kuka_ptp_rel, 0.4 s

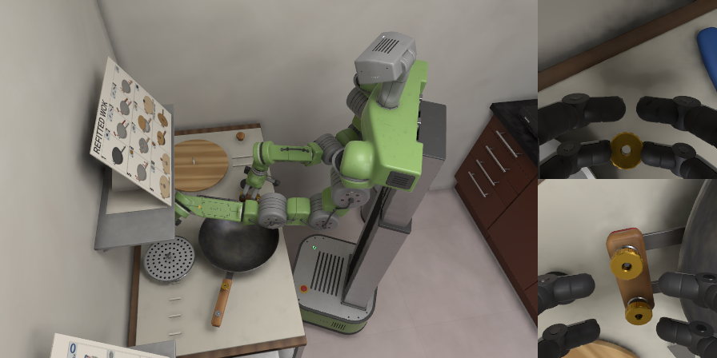R joints -44 -13 85 46 48 -143 11, 432 94 118, 19 -1 -98, 7 100 0, 41, tips 19 -29 131, 18 28 131, -18 28 131, -18 -28 131. L joints 14 20 56 22 32 -78 94, 741 323 66, 55 -2 -83, -4 -100 0, 6, tips 18 13 127, 18 -9 126, -18 -18 129, -18 17 129. Torso joints 668. Base. Camera 133 952 1327, 16 -61 -78, -96 -29 2

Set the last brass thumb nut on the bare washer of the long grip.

R: PTP_REL {A1 0.12, A2 0.12, A3 -0.12, A4 -0.03, A5 0.02, A6 0.07, A7 -0.14}
R: GRIP(40.3)
L: PTP_REL {A1 8.40, A2 -19.42, A3 17.60, A4 8.64, A5 5.58, A6 -9.58, A7 -0.01}
L: GRIP(6.1)
